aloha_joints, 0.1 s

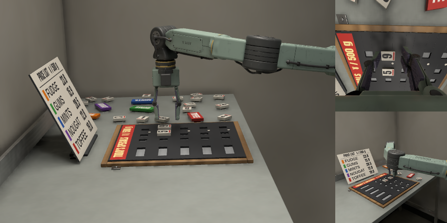R joints -29 100 88 80 81 93 41, 804 -121 61, 1 0 -100, -100 5 -1, 52. Torso joints 619. Base. Camera 860 1618 485, -3 -97 -23, -100 4 -4
[-0.503, 1.741, 1.537, 1.399, 1.413, 1.628, 0.713, 0.43, 0.619, 0.000, 0.000, 0.000]

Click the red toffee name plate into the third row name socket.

[-0.466, 1.761, 1.529, 1.464, 1.390, 1.637, 0.574, 0.44, 0.619, 0.000, 0.000, 0.000]
